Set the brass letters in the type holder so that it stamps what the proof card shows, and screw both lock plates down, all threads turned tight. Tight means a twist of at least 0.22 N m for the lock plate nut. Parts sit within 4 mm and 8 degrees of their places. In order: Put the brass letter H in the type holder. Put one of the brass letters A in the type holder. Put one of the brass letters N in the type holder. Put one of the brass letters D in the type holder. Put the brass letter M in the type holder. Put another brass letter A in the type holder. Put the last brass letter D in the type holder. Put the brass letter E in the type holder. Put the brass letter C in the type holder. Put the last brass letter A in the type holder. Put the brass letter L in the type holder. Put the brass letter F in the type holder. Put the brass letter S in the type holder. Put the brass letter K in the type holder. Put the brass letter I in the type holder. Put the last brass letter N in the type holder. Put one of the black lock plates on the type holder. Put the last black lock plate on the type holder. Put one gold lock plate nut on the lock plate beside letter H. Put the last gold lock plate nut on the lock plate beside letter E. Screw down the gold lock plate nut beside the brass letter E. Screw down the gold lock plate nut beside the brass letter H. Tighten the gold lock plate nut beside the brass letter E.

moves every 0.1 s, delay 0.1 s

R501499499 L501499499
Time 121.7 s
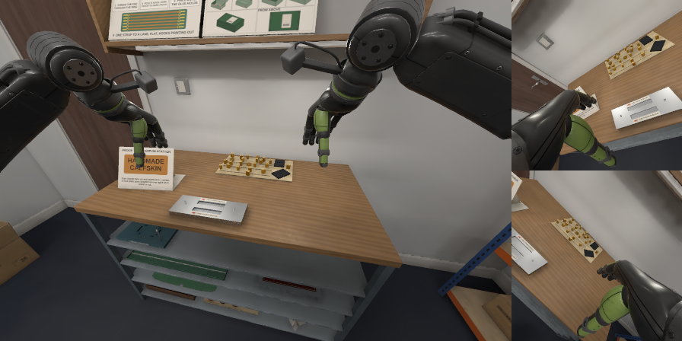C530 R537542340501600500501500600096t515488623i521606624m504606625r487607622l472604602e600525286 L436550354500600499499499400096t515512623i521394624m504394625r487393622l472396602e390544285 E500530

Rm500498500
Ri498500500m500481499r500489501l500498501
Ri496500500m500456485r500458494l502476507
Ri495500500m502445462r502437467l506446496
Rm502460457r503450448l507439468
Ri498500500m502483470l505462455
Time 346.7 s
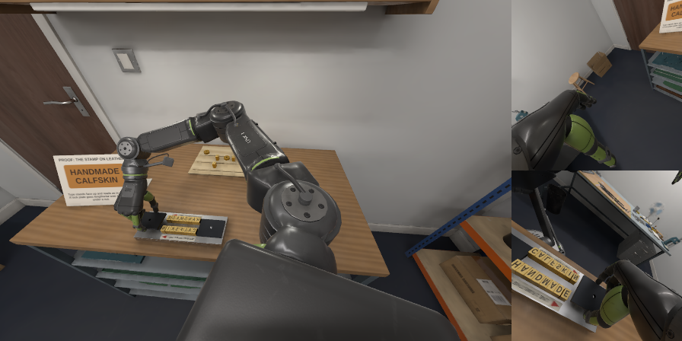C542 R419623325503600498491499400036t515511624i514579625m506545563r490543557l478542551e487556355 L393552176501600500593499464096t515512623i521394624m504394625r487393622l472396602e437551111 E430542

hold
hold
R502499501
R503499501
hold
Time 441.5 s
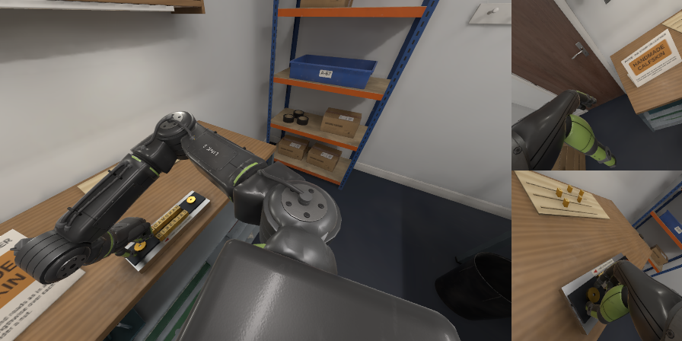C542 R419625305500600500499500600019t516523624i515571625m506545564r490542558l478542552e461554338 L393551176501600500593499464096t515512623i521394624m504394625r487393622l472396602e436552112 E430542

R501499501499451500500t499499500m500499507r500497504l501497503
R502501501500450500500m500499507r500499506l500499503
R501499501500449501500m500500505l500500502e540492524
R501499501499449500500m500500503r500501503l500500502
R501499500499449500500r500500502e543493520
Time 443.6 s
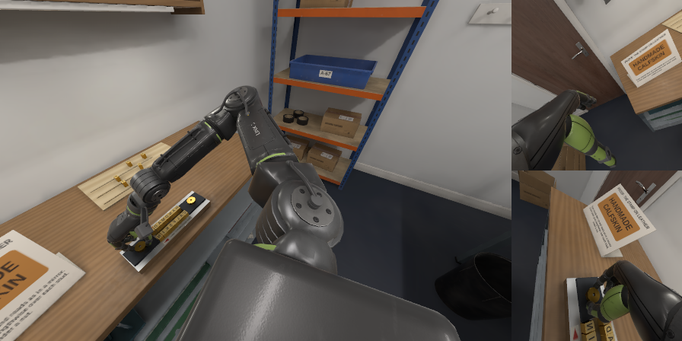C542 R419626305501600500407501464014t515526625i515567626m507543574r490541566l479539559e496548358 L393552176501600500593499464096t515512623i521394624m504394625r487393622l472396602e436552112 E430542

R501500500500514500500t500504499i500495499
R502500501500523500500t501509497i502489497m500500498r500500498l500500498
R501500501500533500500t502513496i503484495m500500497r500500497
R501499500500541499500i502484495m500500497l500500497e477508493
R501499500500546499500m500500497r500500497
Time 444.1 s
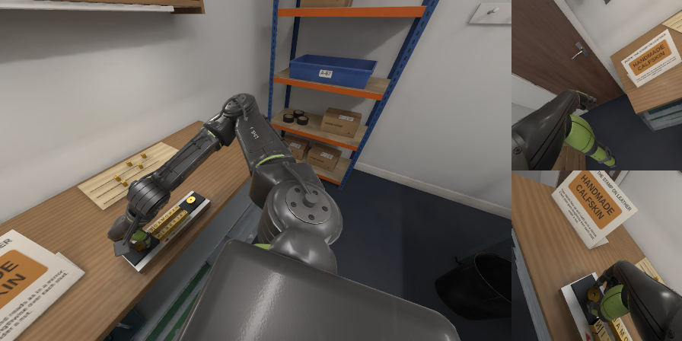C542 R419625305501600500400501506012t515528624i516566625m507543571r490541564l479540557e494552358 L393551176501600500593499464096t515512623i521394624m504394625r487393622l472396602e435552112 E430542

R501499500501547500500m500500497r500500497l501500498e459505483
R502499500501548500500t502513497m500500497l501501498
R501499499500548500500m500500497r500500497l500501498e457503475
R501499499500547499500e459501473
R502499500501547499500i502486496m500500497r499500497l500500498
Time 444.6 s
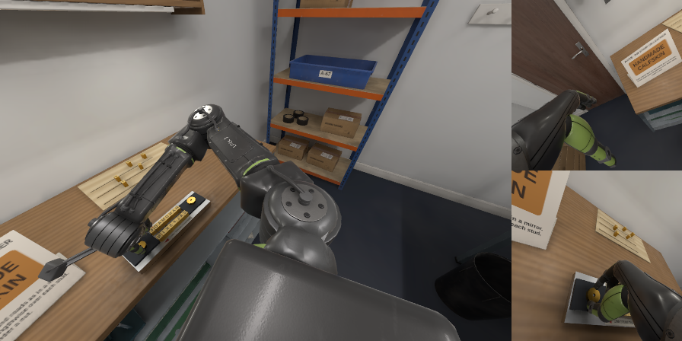C542 R419625305500600499442501582012t514527624i515565625m507543567r491540560l479540554e474555349 L393552176501600500593499464096t515512623i521394624m504394625r487393622l472396602e436552112 E430542

R502499499501547499500e468499474 Le503498499
R502499499500547499500t503514496m500501498r500501498l500501498e470482471
R502499499500544499500e475475473 Le497503502
R501499499500535499500e483482479
R501499499500525500500t502513497m500501499r499501499e489488485
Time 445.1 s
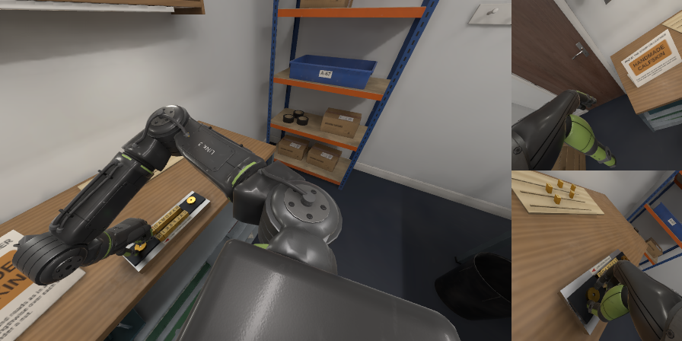C542 R419626305500600501523500597012t515528624i515565625m507544564r490541557l478541552e458551335 L393552176501600500593499464096t515512623i521394624m504394625r487393622l472396602e436552112 E430542

R501499500499513500500
hold
hold
R501499500500495500500t501508498i501490498r500501499
R501498500500490500500t500502500i500498500r500501500
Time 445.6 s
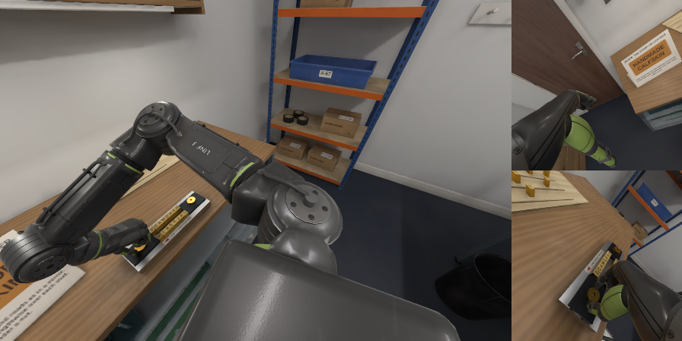C542 R419625305500600500538500593013t515528624i515566625m507545563r490542556l478542551e456548332 L393551176501600500593499464096t515512623i521394624m504394625r487393622l472396602e436552112 E430542

R502498500500482500500t500498500i500501500r500499500
R501498500500473500500t499496500i500503500r500499500
R501498501499463501500t499494500i500505500m500500501r500499501l500500501e512487510
R501499502499456501500i501505499m500499505r500500503
R501499501500451500500m500500506r500499504l501498505
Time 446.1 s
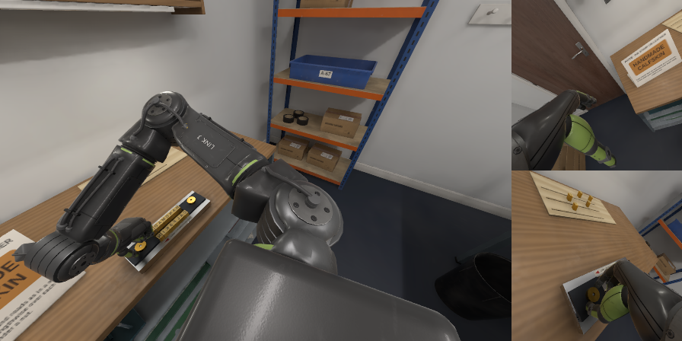C542 R419625305500600500488500599020t515523624i515571626m507545564r490541557l478541552e459544335 L393552176501600500593499464096t515512623i521394624m504394625r487393622l472396602e436552112 E430542

R501499501500448500500i500501500m500500506r500499507l500499504e530490524
R501499501500446500500m499500506l500499502e539500530
R501499500499446500500m499499505r500500504l500500502e549513536
R502500501499446501500i500499500m500500502r500500502
R501500502499448501500m500500501
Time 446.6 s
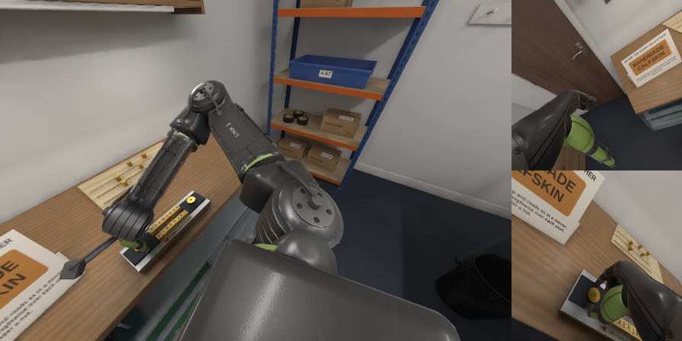C542 R419625305502600500410502544022t515521624i515573626m506544573r490540565l478540557e478543350 L393551176501600500593499464096t515512623i521394624m504394625r487393622l472396602e436552112 E430542

R501499501500458501500m500500501r500500501l500500502e534506515
R500499501499470501500e522510509
R500500501499484501500
hold
Rl501499501
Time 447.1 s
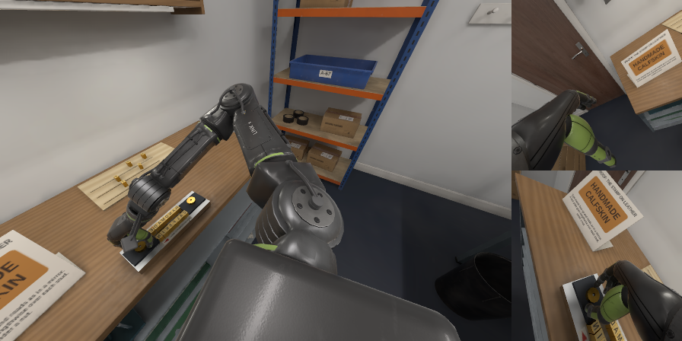C542 R419626305501600501401501487022t515521624i515573626m506544574r490540566l478540559e493546357 L393551176501600500593499464096t515512623i521394624m504394625r487393622l472396602e436552112 E430542

hold
Rt500505500i500494500
R501499501500501500500
R501499501500503500500t500505500i500494500
R501499500500503500500t500505500i500498500
R501500500500504500500t500505500
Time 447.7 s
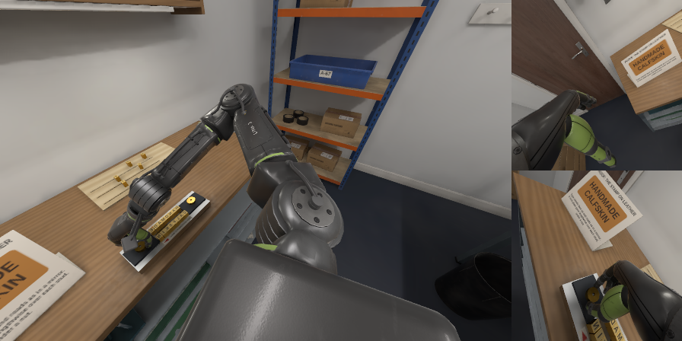C542 R419626305501600500401501489016t515526625i515569626m506544574r490540566l479539560e494546357 L393552176501600500593499464096t515512623i521394624m504394625r487393622l472396602e436552112 E430542

R501499500500507500500t501504499i501492498l500500499
R501499500500512500500t501509497i501487496m500500497r500500497l500500498
R500500500500522500500t502514496i502482495l501500497
R501500500500533500500i502484496m500500497r500500497
R501499499500542500500t504514496i502486496m500500497r500500497l501501497e466504486
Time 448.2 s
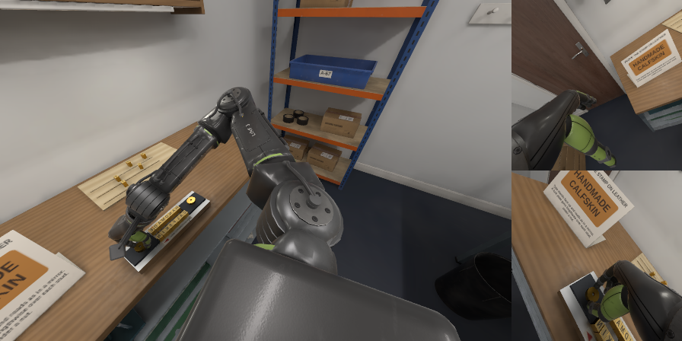C542 R419626305501600500401501511013t513527624i515566625m506544572r490540564l479539558e491549356 L393551176501600500593499464096t515512623i521394624m504394625r487393622l472396602e436552112 E430542

R501499499500547500500m500500497r500500497
R501499499500548500500m500500497r500500497l500500498
R501499499500549499500m500500497r500500497l500500498e458507474
R501499499500550499500 Le502498499
R500499499501549500500m500500497r500501498l500501498e468510475
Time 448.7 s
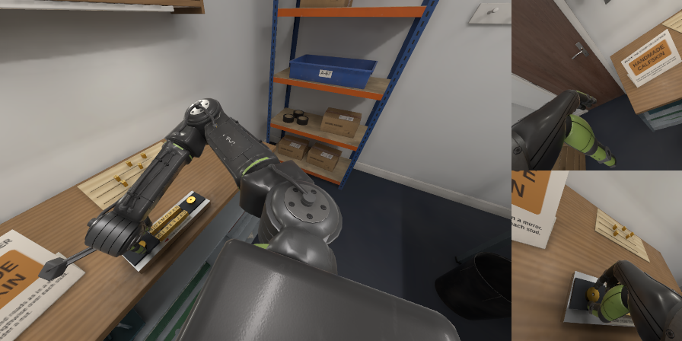C542 R419626305500600499443501582013t514527624i515565625m506544567r490540560l479540554e471553347 L393552176501600500593499464096t515512623i521394624m504394625r487393622l472396602e436552112 E430542

R501499499501549499500e470499472
R501499499500548499500e474486473
R500499499500539500500t505515496m500501498r500501498l500501499e481484478
R500499499500528500500e487486483
R501499500500516500500
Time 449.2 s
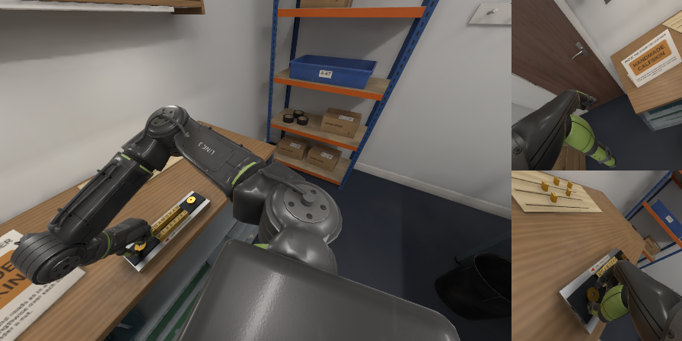C542 R419626305500600500525500597013t514527624i515566625m506544564r490541557l478541552e457550334 L393551176501600500593499464096t515512623i521394624m504394625r487393622l472396602e436552112 E430542

Rr499502499
R500499500
Rt503512497i501489497
Rt503507499i501493499
R500498500500496500500t501502500i501498500
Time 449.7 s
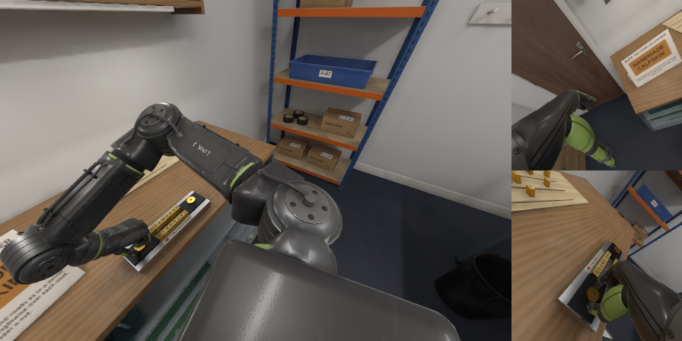C542 R419625305500600501538499592013t515527624i515566625m506545563r490543556l478542551e455548332 L393551176501600500593499464096t515512623i521394624m504394625r487393622l472396602e436552112 E430542

R500498501500490500500t500499500i500501500r500499500
R501498501499482501500t500497500i500502500
R501498501499473501500t500496500i500503500e508489507
R501499501500463500500
R501499501500456500500m500500501
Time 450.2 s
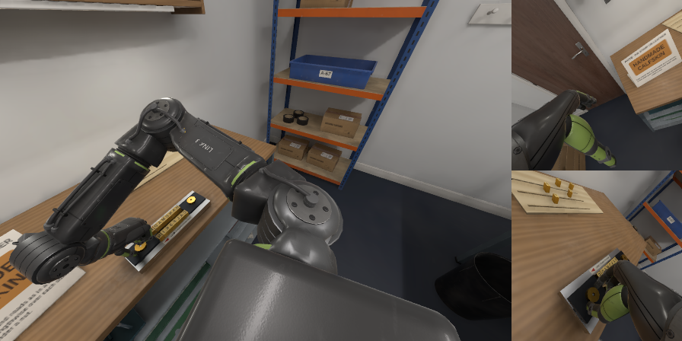C542 R419625305500600500512500599018t515525624i515570626m506545563r490542556l478542551e458546334 L393551176501600500593499464096t515512623i521394624m504394625r487393622l472396602e436552112 E430542

R502499501500451500500t500498500m500499505r500498503l500499504e524488521
R502499501500448500500i500501499m500498507r500499506l500499503
R501499501500446500500m500499507r500499505l501498506
R501500500499446500500i500501500m500500506l501499504e548512534
R501500501499447500500r500500502l501499504
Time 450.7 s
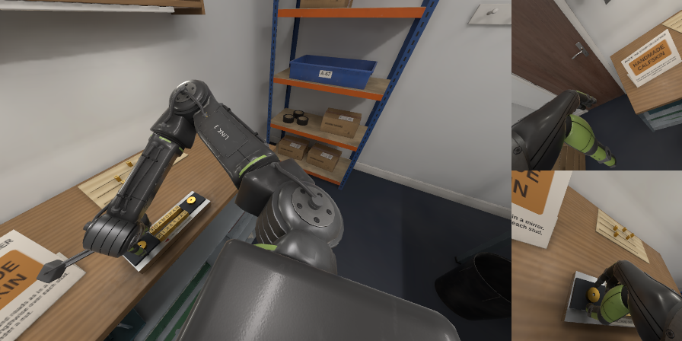C542 R419625305501600500427501569021t514522624i515572625m506543570r490540561l478540555e472541346 L393552176501600500593499464096t515512623i521394624m504394625r487393622l472396602e436552112 E430542

R501500502499449501500r500500502
R501499501499457501500m500500502r500500502e535507516
R500499501499469501500m500500501r500500502e525512511
R500499501500484501500r500500502
hold
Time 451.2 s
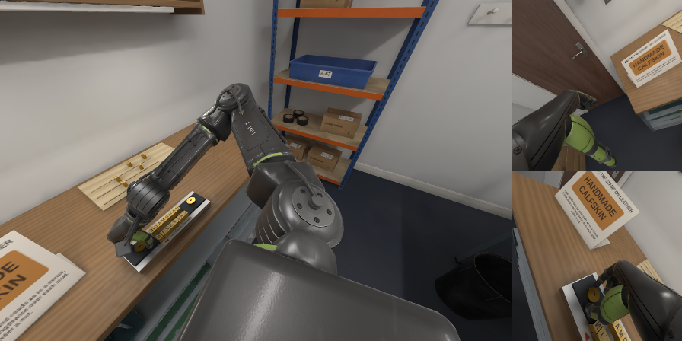C542 R419626305501600501400501491022t514522624i515573626m506543574r490540564l479539559e493546357 L393552176501600500593499464096t515512623i521394624m504394625r487393622l472396602e436552112 E430542

hold
R500500501499500500500
hold
hold
R501499500500502500500t501505500i500494500
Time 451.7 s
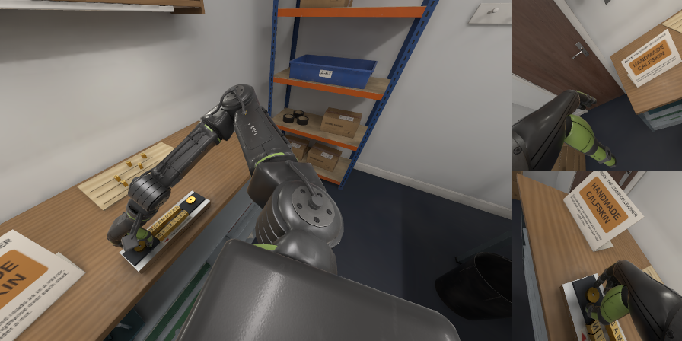C542 R419625305501600500401501486022t514522624i515573626m506543574r490540566l479539559e494547357 L393551176501600500593499464096t515512623i521394624m504394625r487393622l472396602e436552112 E430542

R501499500500503500500
R501499500500503500500i500494500
R501499500500504500500t500503500i500494500
R501499500500507500500t500503500i500499499
R501500500500512500500t500499500i500497499
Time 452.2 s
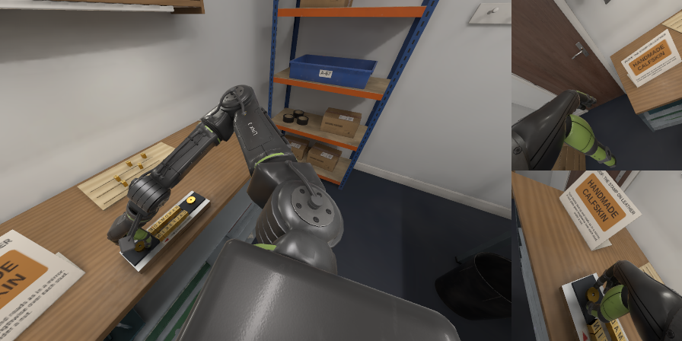C542 R419625305501600500400501492014t515526624i515567626m506543574r490540566l479539559e494547357 L393551176501600500593499464096t515512623i521394624m504394625r487393622l472396602e436552112 E430542

R502500500500522500500t501505499i501492498m500500499
R501499500500533500500t502510497i502487497m500500497r500500497l500500498
R501500500500541500500t501514497i502484496l501500497e467504487
R502500500500546500500m500500497r500500497
R502499500501549499500t502513497m500500497r500500497l501501497e456506476
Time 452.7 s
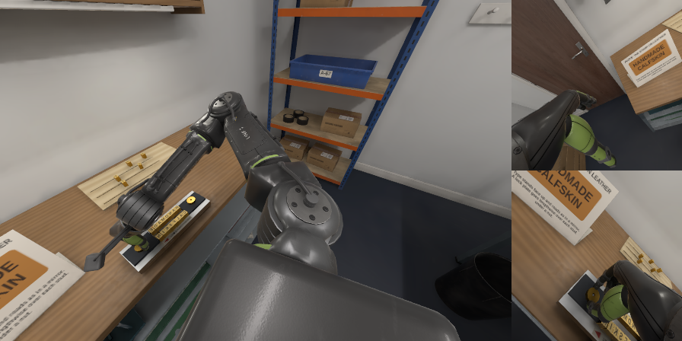C542 R419626305501600499408501540012t515527624i516565625m507543572r490540563l479539558e484550354 L393551176501600500593499464096t515512623i521394624m504394625r487393622l472396602e436552112 E430542

R501499500501550499500m500500497
R501500499501549500500m500500497r500500497l500500498e463507475
R502500499500549500500m500500497r500501497l500500498
R502500499500549499500e472498475
R502500499500547499500m500500497r500501498l500501498e474483473
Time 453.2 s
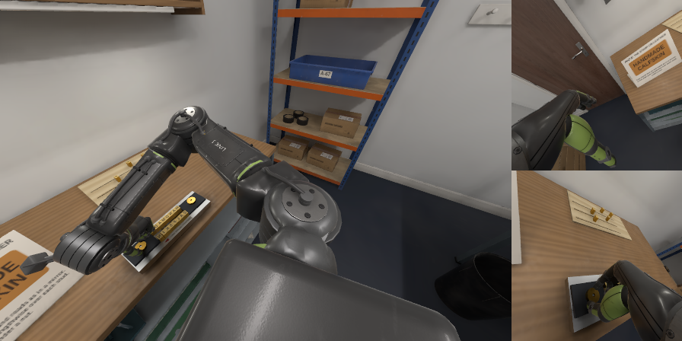C542 R419626305499600500477500597012t515527624i515565626m507544567r490540559l479540554e464555342 L393552176501600500593499464096t515512623i521394624m504394625r487393622l472396602e436552112 E430542

R501500499500539499500e481483478
R501499499500529500500e488488484
R501499499500515500500m500501498r500501499l500501499
hold
hold
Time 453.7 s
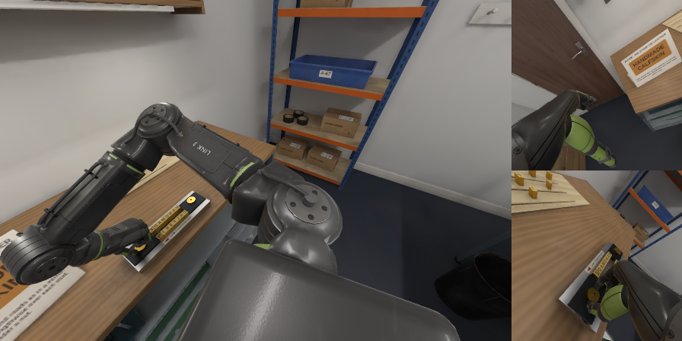C542 R419625305500600501538499593012t515528624i515565626m507544564r490541557l478541552e456548332 L393551176501600500593499464096t515512623i521394624m504394625r487393622l472396602e436552112 E430542

R501499500499500500500r499501499
R501499500499499500500t501510498i502488497
R501499500499496500500t500503499i500496499r500501500
R501499499499490500500t500499500i500501500r501499501
R501499500499482500500t500497500i500503500
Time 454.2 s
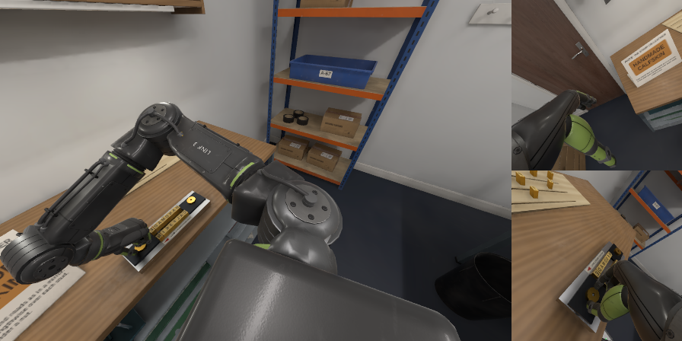C542 R419625305500600500534500594014t516527624i515567626m507545563r490543556l478542551e456548332 L393551176501600500593499464096t515512623i521394624m504394625r487393622l472396602e436552112 E430542

R501498501500473500500t499494500i500504500
R501498501500463500500i501505499m500499505r500499502l501498502e512487511
R501499501499456500500m500498507r499499506l501497503
R501499501500450500500i500502500m500499509l500499505e524487521
R501499501500448501500l500500504
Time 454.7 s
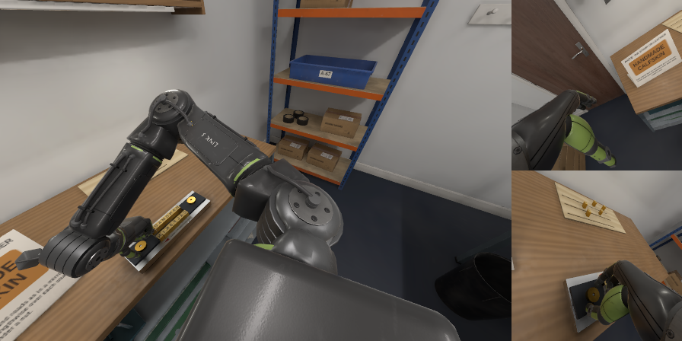C542 R419625305501600500470501595021t515522624i516573625m507543568r490540561l479539554e462544338 L393552176501600500593499464096t515512623i521394624m504394625r487393622l472396602e436552112 E430542

R501499501499447501500m499501504r500500502l500499503
R502500501499446500500i500499500r500500502l501499502e547508532
R501500501500446500500r500500502l500500502e552515533
R501499501500448501500m500500501r500500502
R500499501499458501500e534505515
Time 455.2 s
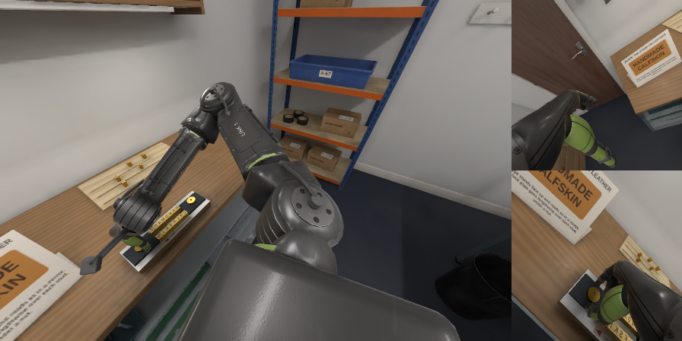C542 R419626305502600501403502525022t515521624i515573626m506544573r490540565l479539559e483545353 L393552176501600500593499464096t515512623i521394624m504394625r487393622l472396602e436552112 E430542

R500500501499470501500e524508510
R500500501499484501500l501500501
R500499501499495500500
hold
R500499500500500500500
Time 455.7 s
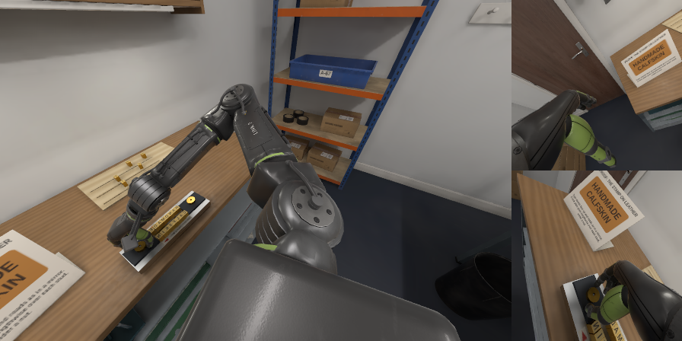C542 R419625305501600500401501486022t515521624i515573626m506543574r490540566l479539560e494546357 L393551176501600500593499464096t515512623i521394624m504394625r487393622l472396602e436552112 E430542

Rt500504500i500495500
R501499501500501500500
R501499501500503500500t500504500i500494500
R501500500500504501500t500504500i500494500
R501500500500504501500i500499499
R501499501500507500500i500496499
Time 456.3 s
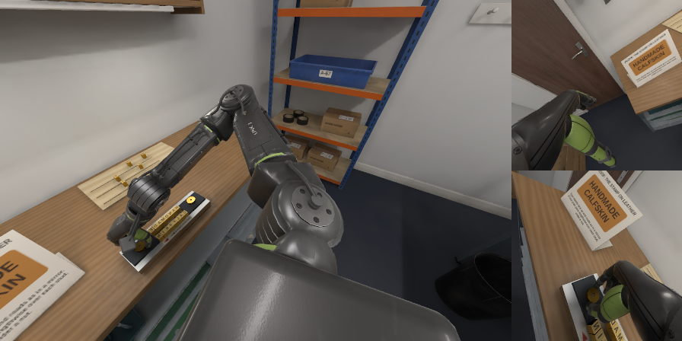C542 R419625305501600501401501490016t515525624i515568626m506543574r490540566l479539560e493547357 L393551176501600500593499464096t515512623i521394624m504394625r487393622l472396602e436552112 E430542

R501499500500512500500t501507498i501491497m500500498r500500498l500500498
R501500500500522500500t502511497i502487497m500500497r500500497
R501500500500533499500t502506498i501492498m500500497l501500497
R501499499500541499500t501505499i500494499m500500497r500500497e467506487
R501500499500546500500t501506499i500493498m500500497r500500497l501501497
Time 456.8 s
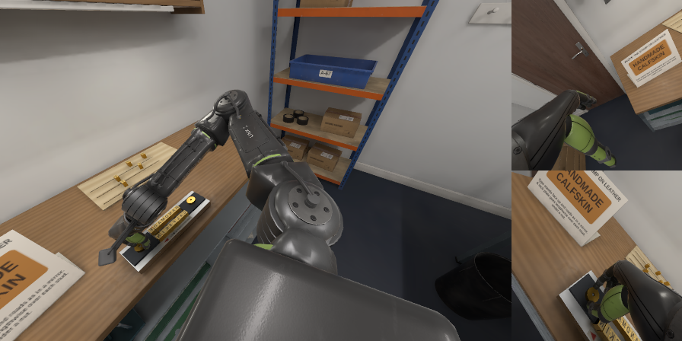C542 R419625305501600500403501524013t514527624i516566625m506544571r490540564l479539558e488550355 L393551176501600500593499464096t515512623i521394624m504394625r487393622l472396602e436552112 E430542

R502500500501549500500t502507499i501491498m500500497e457505477
R502500500501550500500t502509498i501490497m500500497r500500497l500500498
R502500500501549500500t502510498i501488497m500500497l500500498e463509474
R502500500500549499500t503512497i502487496m500500497r500501497l500500498
R502500499500549499500m500500497l500501498e471499474
